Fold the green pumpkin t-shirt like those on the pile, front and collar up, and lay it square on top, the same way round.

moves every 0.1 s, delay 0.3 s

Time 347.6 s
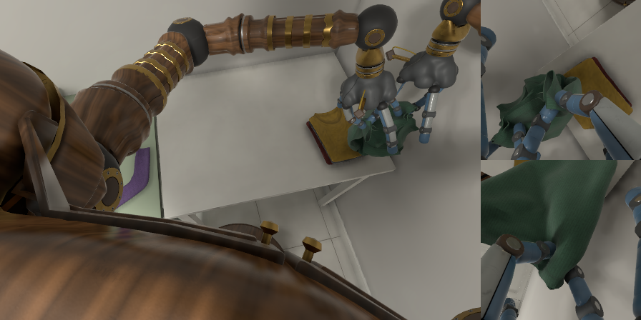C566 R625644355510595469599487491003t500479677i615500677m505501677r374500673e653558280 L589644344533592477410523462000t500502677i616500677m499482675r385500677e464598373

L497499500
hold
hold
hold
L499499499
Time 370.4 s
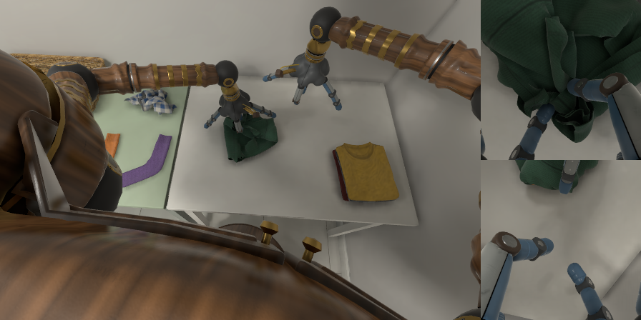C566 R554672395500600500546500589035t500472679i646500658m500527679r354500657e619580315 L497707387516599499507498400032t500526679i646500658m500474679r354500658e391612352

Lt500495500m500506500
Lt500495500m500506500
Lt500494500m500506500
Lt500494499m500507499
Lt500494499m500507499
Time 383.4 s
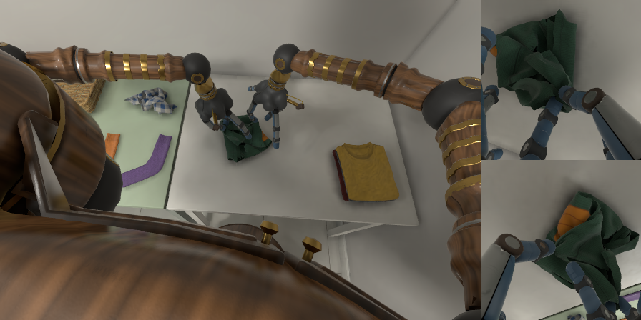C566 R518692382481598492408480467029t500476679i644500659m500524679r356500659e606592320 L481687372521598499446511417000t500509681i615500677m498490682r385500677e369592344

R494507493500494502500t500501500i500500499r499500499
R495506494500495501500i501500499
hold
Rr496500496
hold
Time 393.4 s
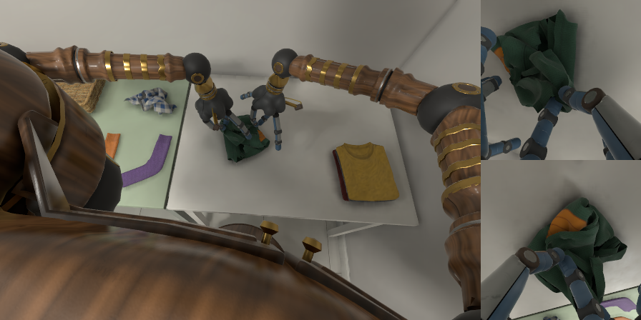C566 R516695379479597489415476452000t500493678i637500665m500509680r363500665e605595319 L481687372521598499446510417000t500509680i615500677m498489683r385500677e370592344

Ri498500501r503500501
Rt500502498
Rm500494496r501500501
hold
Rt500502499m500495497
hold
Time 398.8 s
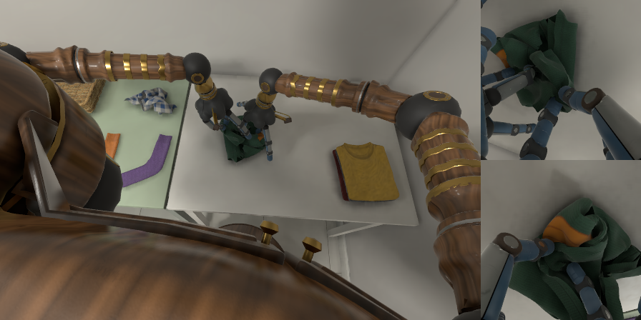C566 R511710377483598492411482458033t500474679i646500657m500526679r355500658e598602320 L481687372521598499446510417000t500509680i615500677m498489683r385500677e370592344

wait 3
Rt500501501
R501500498
R501501498m501500499
hold
R500500499t500506500m500495500
Rm500496500
Rt500506499m500495500
R500500499t500507499m500495500
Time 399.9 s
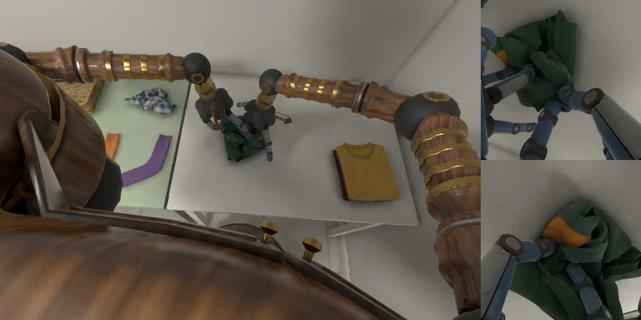C566 R511710377483598493411482458031t500475679i646500657m500526678r355500658e598602320 L481687372521598499446510417000t500509680i615500677m498489683r385500677e370592344

Rm500495500
R500500498t500505500m500494500
R501501498t500505500m500494499
Rt500505500m500493499
Rt500506500m500493499
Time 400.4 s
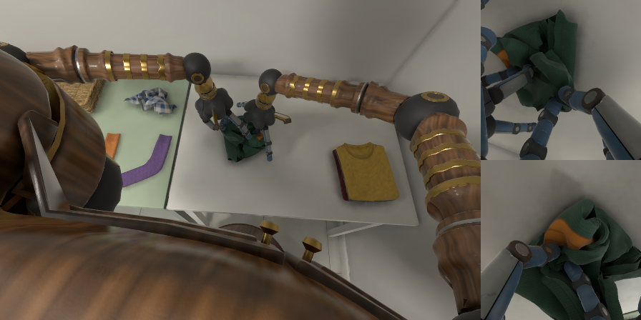C566 R510710377483598492411482458016t500485679i646500657m500520680r355500658e597602320 L481687372521598499446510417000t500509680i615500677m498489683r385500677e370592344

R500500499t500506499m500493499
Rt500507500m500493499
R500501499t500507500m500492498
Rt500511495i499500502m499484492r502500502
Rt500520487i496500503m499470481r506500505
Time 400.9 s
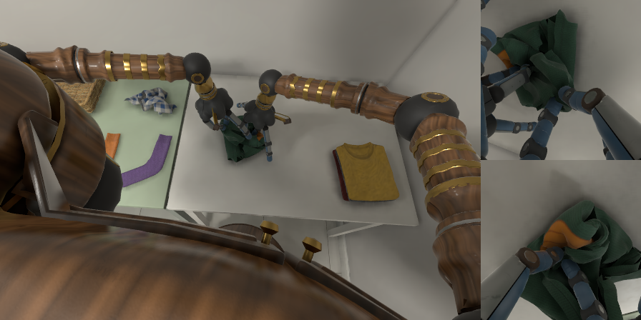C566 R510711377483598492411482458002t500492680i646500657m501514681r355500658e597603320 L481687372521598499446511417000t500509680i615500677m498489683r385500677e370592344

Rt500528480i492500506m499459470r508500506
Ri492500506r508500506
Rt500526482i492500506r508500506
Ri492500505m499464472r508500505
Rt500523484i492500505r508500505
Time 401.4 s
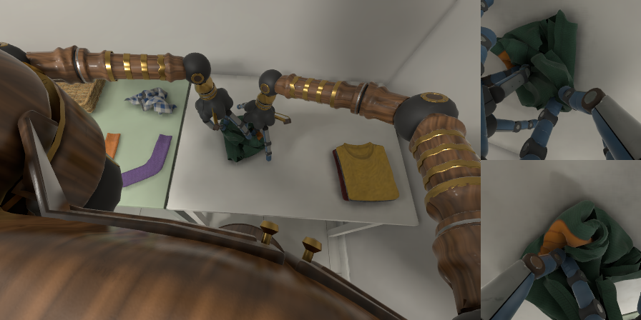C566 R510711377483598492411482458000t500499678i640500662m501510680r361500663e597603320 L481687372521598499446511417000t500509680i615500677m498489683r385500677e370592344

Ri492500505r508500505
Ri494500504r508500504
R500501498i494500504r508500504
Ri494500504r507500504
R500500498i493500504
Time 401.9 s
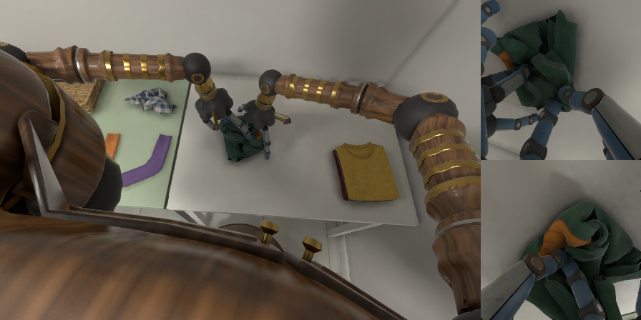C566 R510711377483598493411482458000t500498678i629500669m501511680r372500670e597603320 L481687372521598499446511417000t500509680i615500677m498489683r385500677e370592344

Ri493500504r504500503
Ri494500503r504500502
hold
R500501499
hold
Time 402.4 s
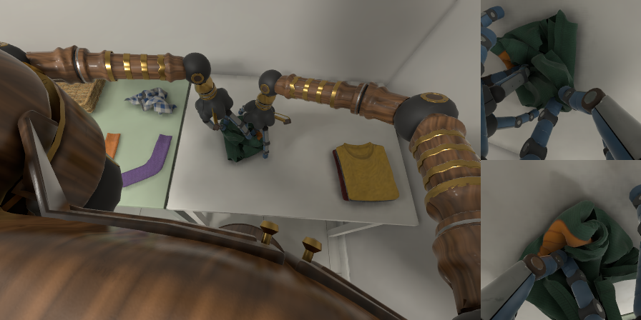C566 R510711377483598493411482458000t500498678i618500676m501511680r382500676e597603320 L481687372521598499446511417000t500509680i615500677m498489683r385500677e370592344

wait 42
R501496499
R502492499
R504489499
R504486499500501499500
R504485499
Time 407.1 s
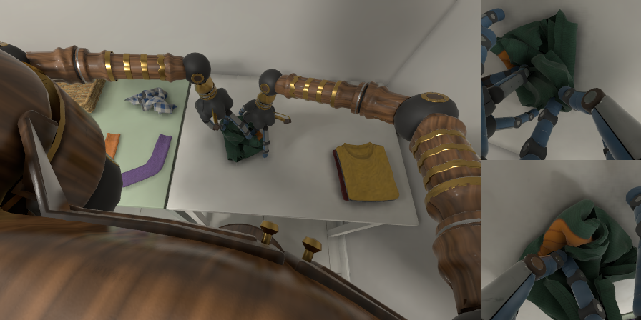C566 R511710377483598493411482458000t500498678i616500677m501511680r384500677e597603320 L481687372521598499446510417000t500509680i615500677m498489683r385500677e370592344

R505485500
R505487500
R503489499
R501494499
hold
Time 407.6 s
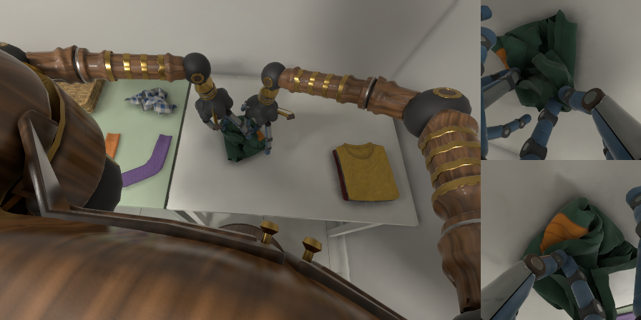C566 R513703377484599493410483459000t500498678i616500677m501511680r384500677e600599320 L481687372521598499446511417000t500509680i615500677m498489683r385500677e370592344

Rt500510494m499480488
Rt500507493i506500497r494500497
Ri509500496r491500496
Rt500507494i502500499m499481489r498500499
Rt500513491i491500504m499476484r509500504
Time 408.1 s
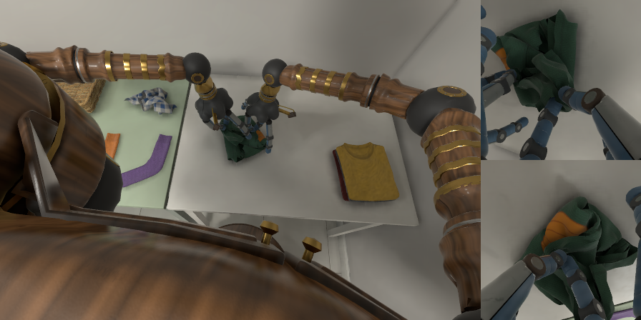C566 R513701377484598493410483459000t500498679i616500677m501511680r384500677e601598320 L481687372521598499446510417000t500509680i615500677m498489683r385500677e370592344

Rt500507495i491500504m499486491r509500504
Rt500500499i491500504m499496497r509500504
Rt500500499i501500499r498500499
Rt500500499i509500496r490500496
Ri514500493r486500493
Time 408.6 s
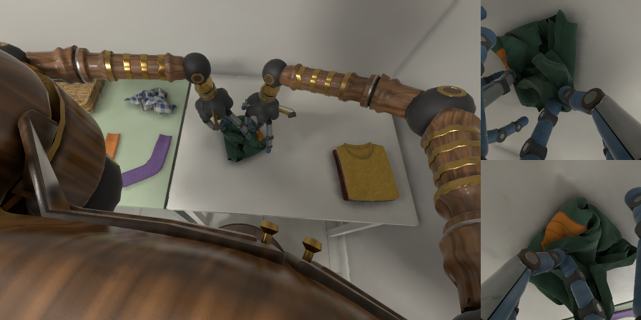C566 R513701377484598493410483459000t500495678i615500677m501509679r386500677e601598320 L481687372521598499446510417000t500509680i615500677m498489683r385500677e370592344

Ri512500494r488500494
Ri509500495m500496498r492500495
Rr495500497
Ri504500498r497500498
Rr498500499
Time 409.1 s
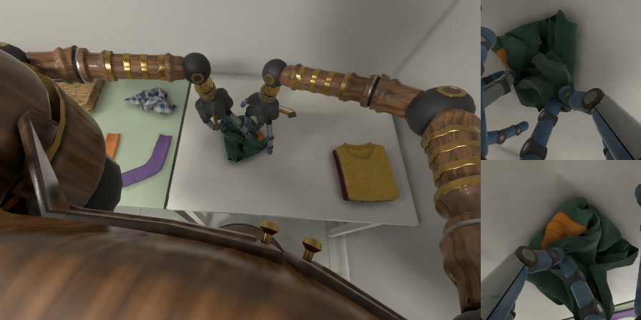C566 R513701377484598493410483459000t500493678i626500672m501509679r374500672e601598320 L481687372521598499446510417000t500509680i615500677m498489683r385500677e370592344

Ri501500499r498500499
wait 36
R501498499
R506493499500504501500t500498500i502500499m499500499r498500499e505495500 L501497499
R511488499500508502500t500485502i508500495m499512501r493500495 L500496499500501500500
R514485500500510502500t500475501i512500491m499525502r488500491 L500494498501502501500
R513485500500510502500t500475500i511500491m500526500r488500490 L500493498501502501500
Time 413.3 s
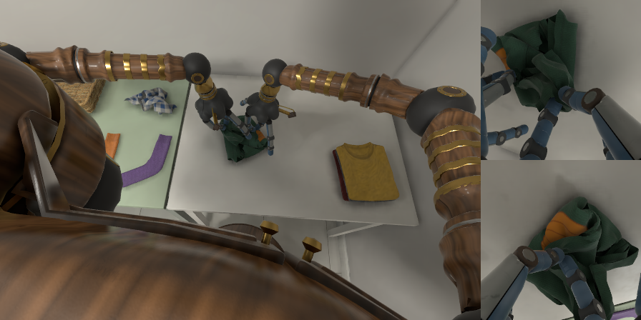C566 R513701377484598493410483459000t500493678i631500669m501509679r368500669e601598320 L481687372521598499446510417000t500509680i615500677m498489683r385500677e370592344

R512486500500510502500m500517500 L500493499500502500500
R511487499500510502500t500494500 L499493499500503500500
R511487499499510502500m500502500r496500496 L499492499501503501500
R511487499499510502500i501500499r497500497 L500490498501503501500
R511487499500509502500t500501500 L500489498500503501500
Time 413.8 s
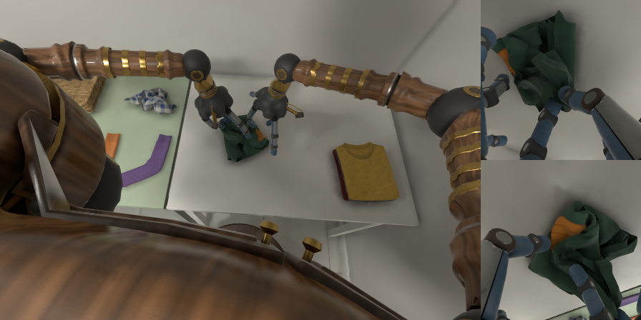C566 R519695378480598496406480474045t500467678i643500660m500532679r356500660e610595316 L481684372520598499444511418000t500509680i615500677m498489683r385500677e369590345

R511487498500509502500e512494494 L499489499500503500500
R509487497500510502500t500502500m500499500r497500497 L500488499501503500500
R509488498499510502500t500501500 L499487498501503501500
R509489497497511504500r497500497 L499486498501503501500
R510490497495513505500r497500497 L499485499501504501500
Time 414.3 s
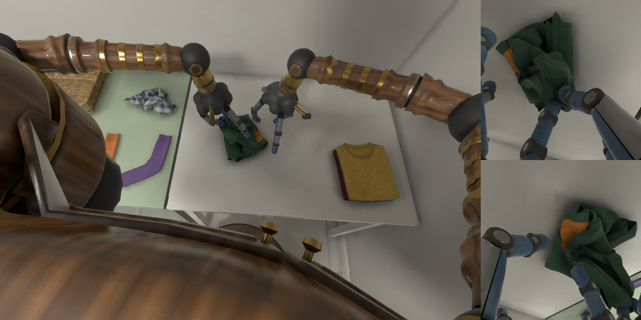C566 R525687378476597499403476494052t500464679i646500657m500536679r359500662e618593312 L480679372519598498438511422000t500509680i615500677m498489683r385500677e369586346

R509490496494513505500r497500497 L500484499500504501500
R509489497494513505500r497500497 L500483498500504500500e501486504
R509489497494514506500r497500497 L499482499501504500500
R509490496494514506500 L499481499501504501500
R509490496494513506500r495500496e510503490 L499481498501505501500
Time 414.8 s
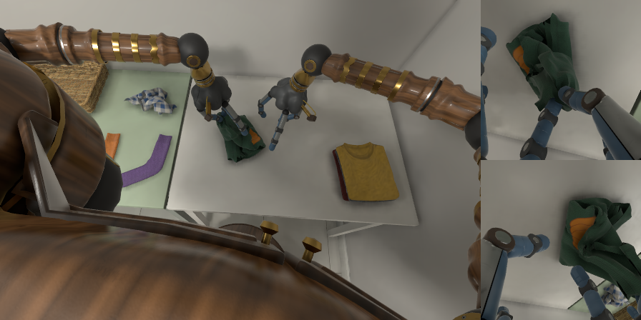C566 R529682377469595500406470517050t500465679i646500657m500535679r361500664e625594307 L480672372518598499433511426000t500509680i615500677m498489683r385500677e368581347

R509490496494513506500r494500495 L499480498502506501500
R509490496494513505500 L499479498503506500500
R508491495494513505500r495500496 L499478498504507500500
R507491496494513506500r495500496 L499476498504507500500
R506491496494513506500r495500496 L500476498503508501500e499481502
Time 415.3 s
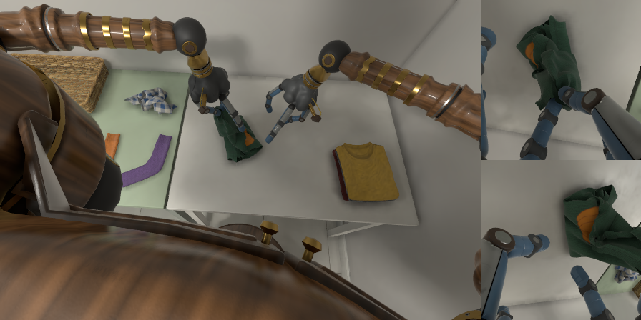C566 R533677376460592498416464542050t500465679i646500657m500535679r362500664e632595300 L479663372517599499428512432000t500509680i615500677m498489683r385500677e367573348

R506492496494514505500r496500496e508505489 L500475498503508501500e500480501
R505492496494514505500e507504489 L500475497504507500500e499482499
R504492496494513506500r497500497e506505489 L499474498504507500500
R503493496494512506500r497500497 L498474498504507500500
R503493497494511506500 L499473498503507500500
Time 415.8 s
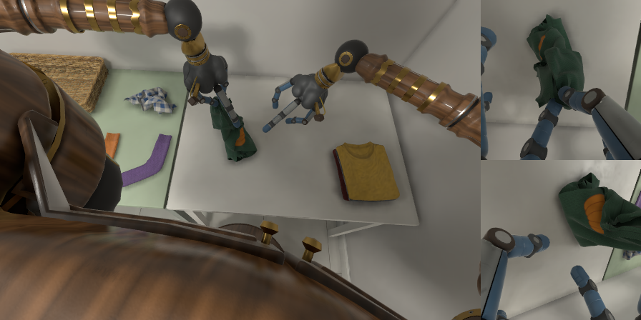C566 R536671375451587499434463566050t500465679i646500657m500535679r356500660e637598294 L478650371517599503419516444000t500509680i615500677m497489683r385500677e366563347

R501494497494509508500 L499473498503507500500
R501494497494507509500r497500497 L499472498504507501500
R501494497494506509500 L499472497504507501500e499483497
R500494496494505509500r497500497 L500472498503507500500e499482496
R500494496494505509500r497500497 L500473497503506500500
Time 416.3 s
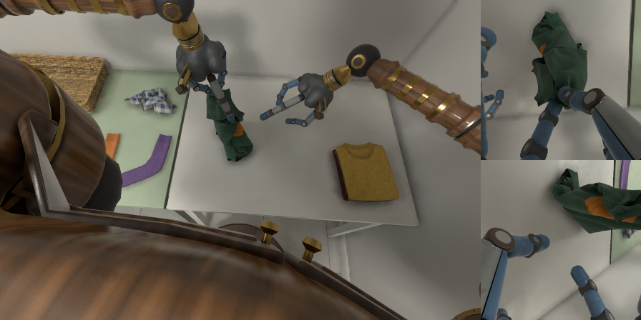C566 R537668373442581502456466583050t500465679i646500657m500535679r358500661e640603287 L477636371518598508412520456000t500508680i615500677m497489683r385500677e363554344

R500495495493505509500r497500497 L499473497503506500500
R500495495493505509500r497500497 L499473498503506500500
R499495496494506509500r497500497 L499474498503506500500
R499495496494506509500r497500497e498512492 L500475498503506500500e500487496
R499495495493505509500r496500496e498512492 L500475498503506500500e500486496
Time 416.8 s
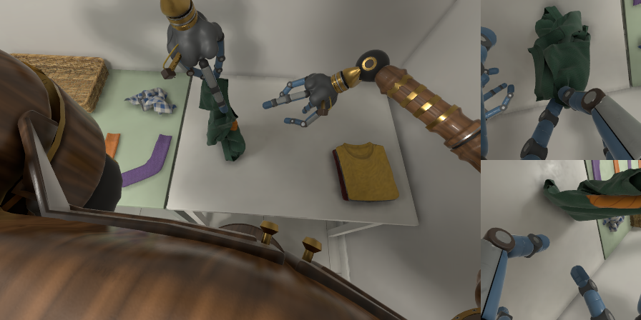C566 R537664372428569500472472592050t500465679i646500657m500535679r361500663e640610282 L476620371518597513407522470000t500508680i615500677m497489683r385500677e361545341

R499495494493505509500e496514492 L500476498502505500500
R498496494494505509500r494500495e496515490 L500477498502504500500
R497496495494505510500e495516490 L499478498502504500500
R496496495494505510500 L499479498502505501500
R496496494493505509500r495500496 L500481498502504501500
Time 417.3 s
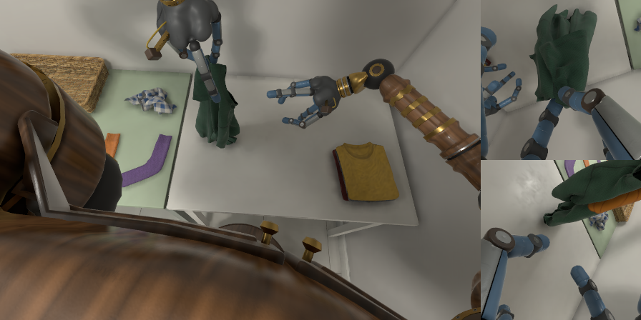C566 R536661370417556500486480597050t500465679i646500657m500535679r363500666e640617276 L476607370520597516404523482000t500508680i615500677m496489683r385500677e360538337

R496496494493505509500r495500496 L501482498502503500500
R495497495494506509500r495500496 L500484497502503500500
R494497494494506509500r496500496 L500485498502503500500
R494497494494505508500r497500497 L500487498501503500500
R497498496496503506500 L500492498
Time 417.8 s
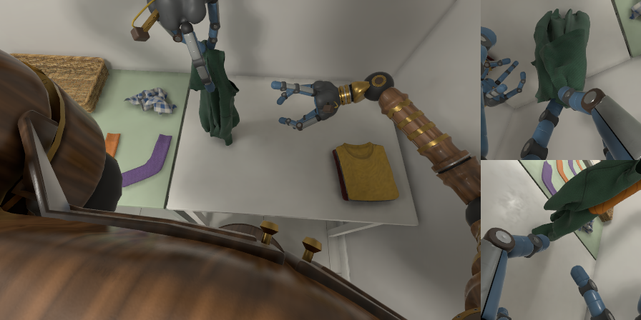C566 R533659368409541502499492600050t500465679i646500657m500535679r358500662e637625270 L475596370521596518403523490000t500508680i615500677m496489683r385500677e359533334

hold
R500500499 L501499499
hold
hold
hold
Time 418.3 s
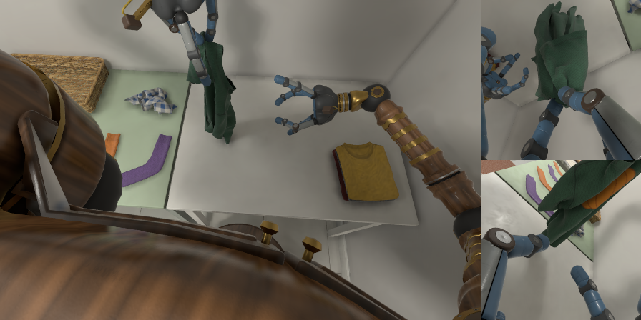C566 R531658367405531506507500600050t500465679i646500657m500535679r354500658e635632265 L475591370521596519403523494000t500508680i615500677m496489683r385500677e359533334

hold
L501498497
hold
L501499498
hold
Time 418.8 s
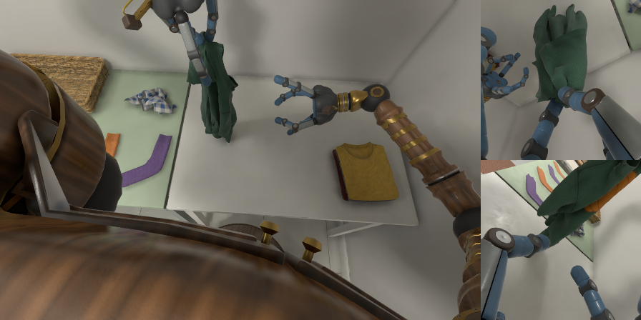C566 R531658367405531506506500600050t500465679i646500657m500535679r354500658e635632265 L475591370521596519403523494000t500508680i615500677m496489683r385500677e359532333

hold
hold
hold
hold
hold
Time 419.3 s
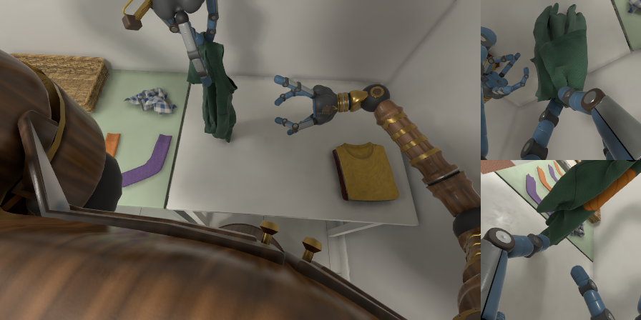C566 R531658367405531506506500600050t500465679i646500657m500535679r354500658e635632265 L475591370521596519403523494000t500508680i615500677m496489683r385500677e359532333

hold
hold
hold
hold
hold
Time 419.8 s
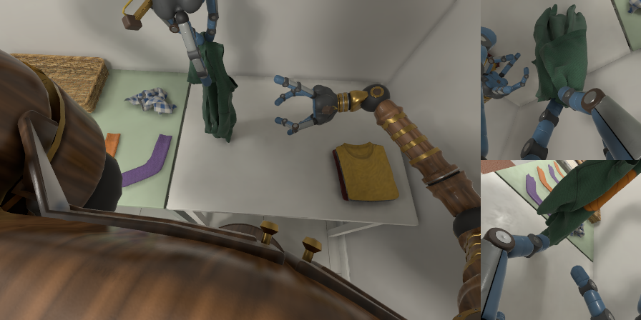C566 R531658367405531506506500600050t500465679i646500657m500535679r354500658e635632265 L475591370521596519403523494000t500508680i615500677m496489683r385500677e359532333

hold
hold
hold
hold
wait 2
R497499497501502500500t500501500m500498500
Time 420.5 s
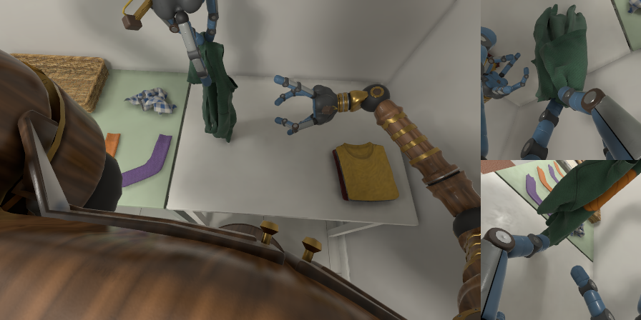C566 R531658367405531506506500600050t500465679i646500657m500535679r354500658e635632265 L475591370521596519403523494000t500508680i615500677m496489683r385500677e359532333

R494498495501504501500t500506498i497500502m500491497r503500502e501504492
R491497492501506502500t500502500i500500501m500498500r499500500e500507486 Le501497501
R489495491501507503500t500504499i500500501m500494498r500500501e498511482
R487495490502508504500t500509496i496500504m500487494r504500504e496514479
R486495490502510504500t500499501i500500499m500502501r499500500
R484495490502511504500t500496502i502500498r499500499
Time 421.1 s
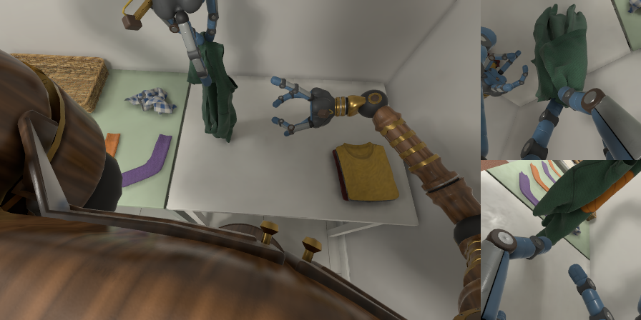C566 R527657365405529513513499599042t500469678i645500658m500530678r355500658e635634261 L475591370521596519403523494000t500508680i615500677m496489683r385500677e359532333

R483495489502511504500i505500496
R482494488502511505500i503500497
R482493488502512505500i503500497
R481494488502512505500
R481494488502512504500e497506482
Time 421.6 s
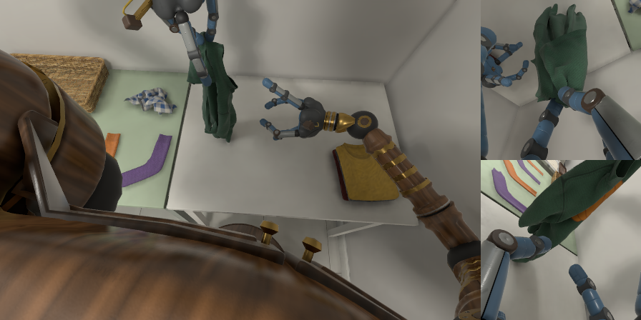C566 R519655361408521532532498595043t500468679i644500660m500531679r355500658e633641248 L475591370521596519403523494000t500508680i615500677m496489683r385500677e359532333

R481494488502512504500e499503486
R483495488502511504500e497504488
R483495488502510505500e488512485
R484495489502510504500e474523476
R486496490502509503500e463529470
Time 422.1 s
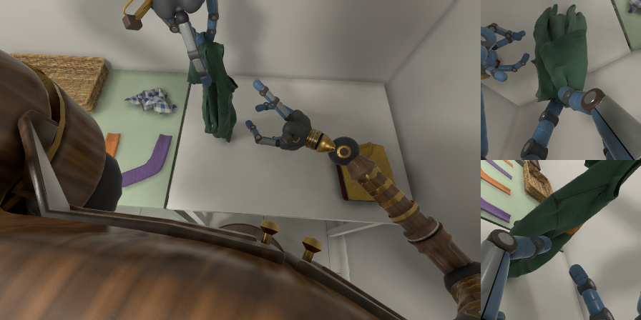C566 R508651356416512552553498585044t500468679i646500658m500532679r354500658e631646236 L475591370521596519403523494000t500508680i615500677m496489683r385500677e359532334

R488495492502508503500e460527471 L500499498501500500500
R490496493501506503500
R492497495501505502500
R496498497
R499498498500501500500
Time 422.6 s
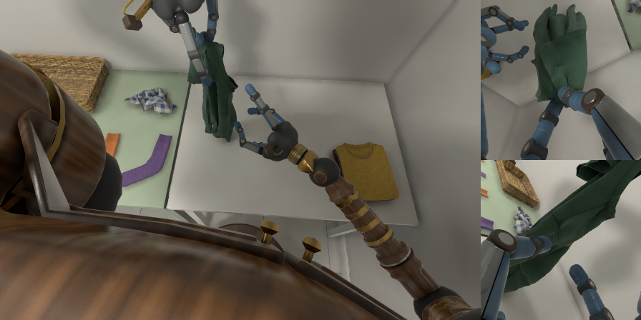C566 R502649352424505565565499576044t500468679i646500658m500532679r354500658e616658223 L475591370522596519403523494000t500508680i615500677m496489683r385500677e359532334

hold
hold
hold
hold
hold
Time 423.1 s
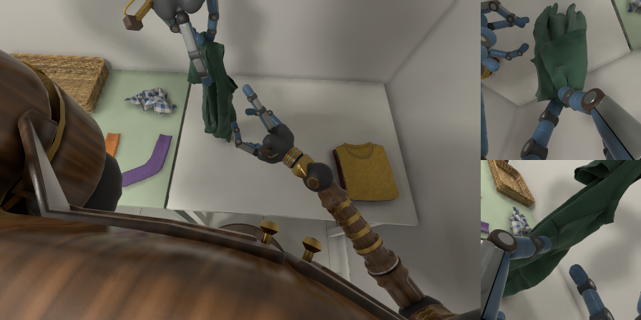C566 R499648352428503569569500572044t500468679i646500658m500532679r354500658e608662217 L476591371521596520403523494000t500508680i615500677m496489683r385500677e359532334

hold
hold
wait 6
R498496497499500499500t500495500m500505500
R496493494498500498500
R494490493498501498500
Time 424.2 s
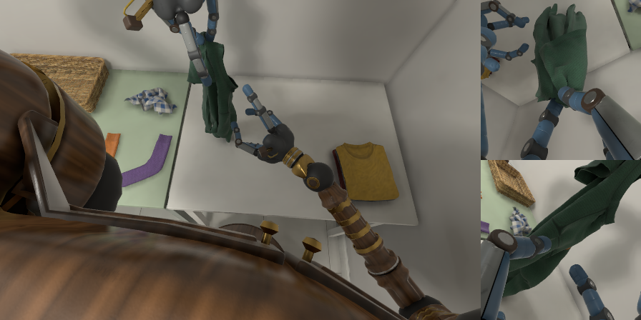C566 R499648352428504569569500572044t500468679i646500658m500532679r354500658e608662218 L475591370521596520403523494000t500508680i615500677m496489683r385500677e359532334

R493488494497502497500e480509497
R492488496496502496500e480509502
R491489497496501496500e480508505
R490493499497501497500e483507508
R489497502498501498500e487505510
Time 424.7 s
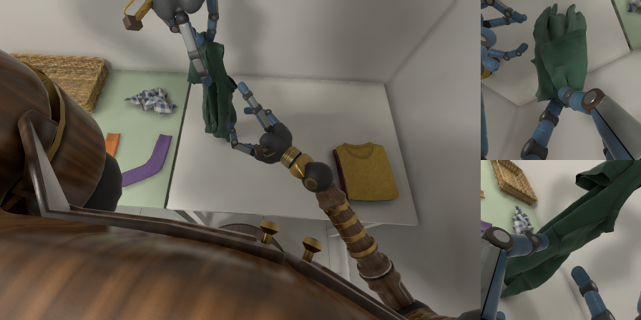C566 R497645350429509570570500571053t500463679i646500658m500536679r354500658e601665215 L475591370521596520403523494000t500508680i615500677m496489683r385500677e359532334

R488498505e490504514
R489499508e493503516
R489499510e493503517
R490499511e489503515
R492500509
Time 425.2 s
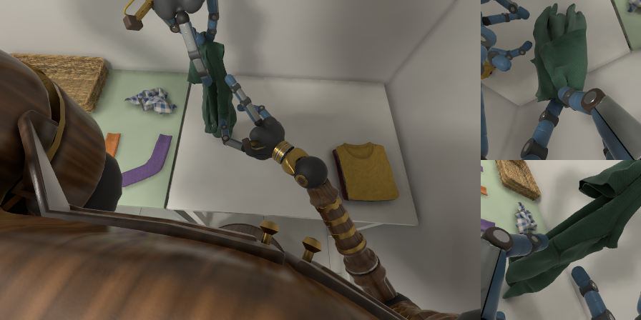C566 R491642351431516570571500570054t500463679i646500658m500536679r354500658e593668220 L476591371521596520403523494000t500508680i615500677m496489683r385500677e360532334

R494500507
R497499504
R499499500
hold
hold
